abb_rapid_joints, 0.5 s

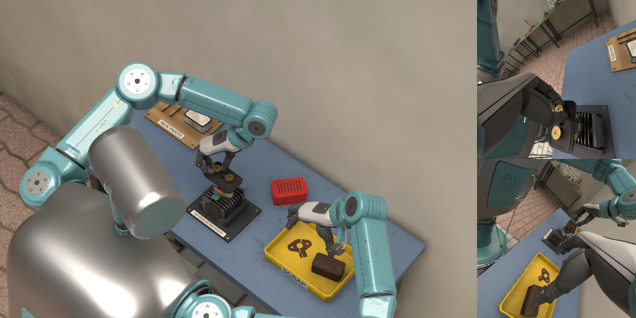R joints 117 66 -90 110 127 -74 -47, 438 -228 183, 0 1 -100, -1 100 1, 96, tips 15 -11 123, 21 104 124, 4 104 125. L joints 126 4 -108 77 127 -115 -163, 458 76 165, 1 -1 -100, 62 -79 1, 12, tips 15 -30 124, 21 -57 125, 3 -58 125. Torso joints 208. Base. Camera -411 -739 1680, 48 41 -78, 66 -75 1
T_ROB_R: MoveAbsJ [116.7,66.2,-89.5,109.9,126.9,-74.5,-46.9], vmax, fine, tool0;
T_ROB_R: g_MoveTo 96.0;
T_ROB_R: Set_thumb [15.5,-11.0,123.0];
T_ROB_R: Set_index [20.9,104.1,124.4];
T_ROB_R: Set_middle [4.2,104.4,125.1];
T_ROB_L: MoveAbsJ [125.9,3.6,-108.3,77.1,126.9,-115.2,-163.2], vmax, fine, tool0;
T_ROB_L: g_MoveTo 12.1;
T_ROB_L: Set_thumb [14.8,-30.3,124.1];
T_ROB_L: Set_index [21.4,-56.8,125.3];
T_ROB_L: Set_middle [3.4,-58.0,125.3];
Set_torso [207.9];
Set_base [0.0,0.0,0.0];

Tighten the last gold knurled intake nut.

T_ROB_R: MoveAbsJ [116.5,66.2,-89.6,109.9,126.9,-74.3,-47.1], vmax, fine, tool0;
T_ROB_R: Set_thumb [15.6,-11.2,123.0];
T_ROB_R: Set_index [21.0,104.2,124.4];
T_ROB_R: Set_middle [4.3,104.9,124.9];
T_ROB_L: MoveAbsJ [126.9,2.7,-109.6,76.4,127.9,-115.3,-164.4], vmax, fine, tool0;
T_ROB_L: g_MoveTo 19.6;
T_ROB_L: Set_thumb [14.8,-26.0,124.4];
T_ROB_L: Set_index [21.4,-61.5,125.7];
T_ROB_L: Set_middle [3.3,-62.6,125.5];
Set_torso [209.2];
Set_base [0.0,0.1,0.0];
